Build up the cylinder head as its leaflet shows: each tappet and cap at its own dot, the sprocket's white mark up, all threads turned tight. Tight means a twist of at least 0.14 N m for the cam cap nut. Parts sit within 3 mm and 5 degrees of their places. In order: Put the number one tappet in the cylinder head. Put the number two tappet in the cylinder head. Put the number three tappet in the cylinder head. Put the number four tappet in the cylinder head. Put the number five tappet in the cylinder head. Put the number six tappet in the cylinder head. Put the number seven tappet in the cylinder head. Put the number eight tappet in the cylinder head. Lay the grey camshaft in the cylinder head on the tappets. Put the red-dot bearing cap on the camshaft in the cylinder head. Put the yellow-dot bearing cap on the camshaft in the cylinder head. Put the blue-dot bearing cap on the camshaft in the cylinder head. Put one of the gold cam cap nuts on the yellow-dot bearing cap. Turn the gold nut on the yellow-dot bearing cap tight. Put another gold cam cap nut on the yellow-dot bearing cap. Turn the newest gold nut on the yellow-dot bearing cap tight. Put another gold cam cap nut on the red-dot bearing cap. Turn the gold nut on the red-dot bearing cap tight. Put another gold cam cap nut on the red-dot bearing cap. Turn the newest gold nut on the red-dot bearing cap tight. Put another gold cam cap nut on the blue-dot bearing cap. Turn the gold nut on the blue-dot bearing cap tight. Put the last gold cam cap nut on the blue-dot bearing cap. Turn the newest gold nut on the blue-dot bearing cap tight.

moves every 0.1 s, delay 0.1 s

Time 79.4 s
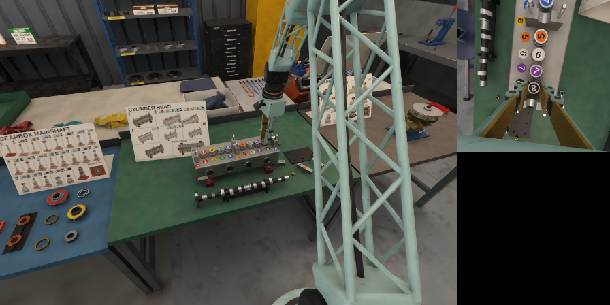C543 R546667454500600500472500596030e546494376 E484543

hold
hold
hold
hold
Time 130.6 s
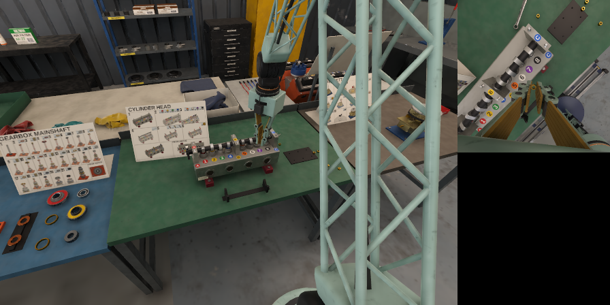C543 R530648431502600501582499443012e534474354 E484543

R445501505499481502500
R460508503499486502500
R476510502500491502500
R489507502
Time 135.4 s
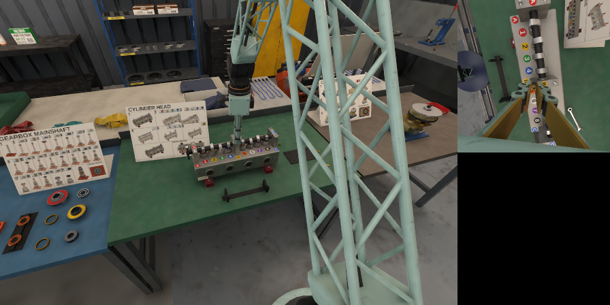C543 R509653435500600500516500599012e525479359 E484543

R499501500500541500500
R499501500500541500500
R500501500500533500500
R500501500501517501500
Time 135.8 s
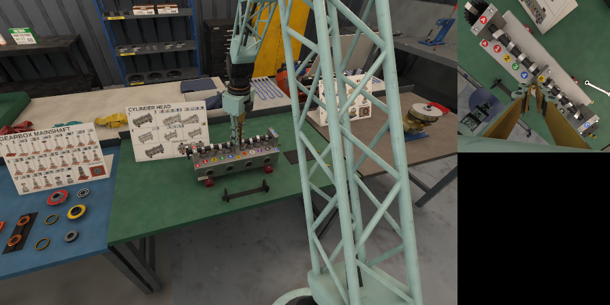C543 R509653435500600500565500576012e525480359 E484543

R500501500500505500500
hold
hold
R500500500
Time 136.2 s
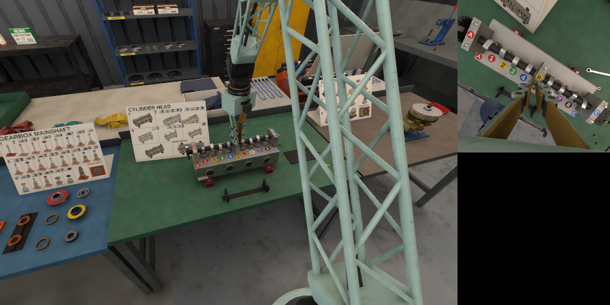C543 R509653435500600500576500565012e525480359 E484543

hold
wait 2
R500500500500500500510
R500500500500500500507
hold
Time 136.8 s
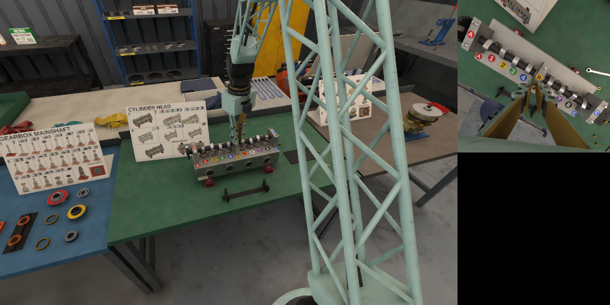C543 R509653435500600500576500565013e525480359 E484543

hold
R500500500500495500500
R500501500500482500500
R500501500500469501500
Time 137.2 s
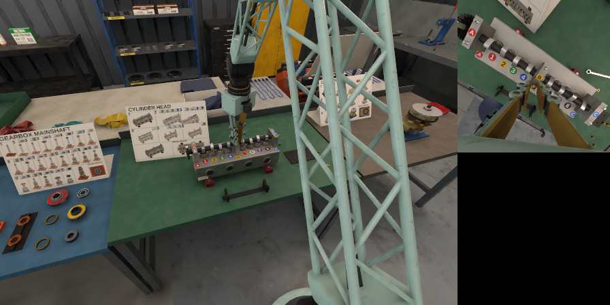C543 R509653435500600500572500570019e525480359 E484543

R500500500500462501500
R500500500500460500500
R500500500500459500500
R500500500500459500500
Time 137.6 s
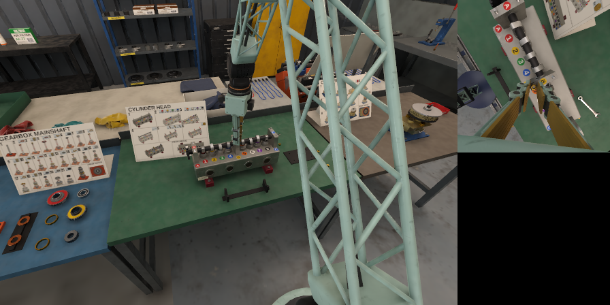C543 R509653435500600500515500599019e525480359 E484543

R500500500500459500500
R499500500500459500500
R500500500500459500500
R500500500500459500500
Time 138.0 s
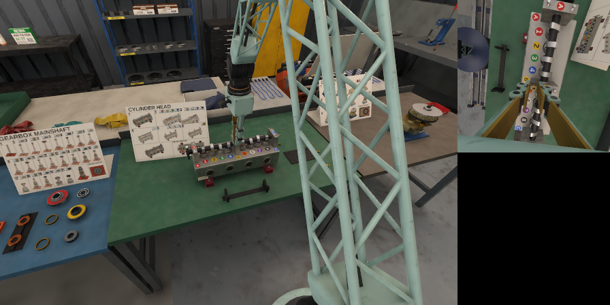C543 R509653435500600500455500589019e525480359 E484543

R500500500500459500500
R500500500500459500500
R500500500500459500500
R500500500500459500500
